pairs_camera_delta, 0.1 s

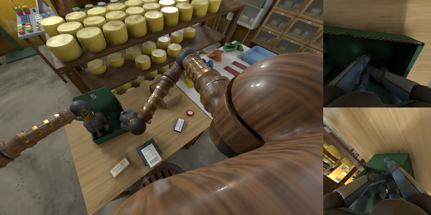R -237 67 823, -43 -9 90, -73 62 -29, 0, tips 0 28 158, 38 6 191, 13 26 187, -34 16 189. L -408 152 836, 0 52 85, -20 84 -51, 0, tips 0 -28 160, 27 -5 189, -1 -37 190, -31 -4 190. Base. Camera 815, 0 -55 -84

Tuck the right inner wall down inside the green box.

R: position x=-3 y=-18 z=-13 rotation rx=-2.8 ry=+1.9 rz=-6.3 thumb thumb_x=+0 thumb_y=-1 thumb_z=+1 index index_x=-1 index_y=+6 index_z=-1 middle middle_x=-20 middle_y=-23 middle_z=-10 ring ring_x=+2 ring_y=-11 ring_z=+0 | L: position x=+0 y=+8 z=+9 rotation rx=-1.4 ry=+0.3 rz=+0.0 thumb thumb_x=+0 thumb_y=-1 thumb_z=-1 index index_x=+5 index_y=+0 index_z=+0 middle middle_x=+1 middle_y=+7 middle_z=-2 ring ring_x=-8 ring_y=-1 ring_z=+1 | base forward=+0 left=+0 turn_left=+0.0
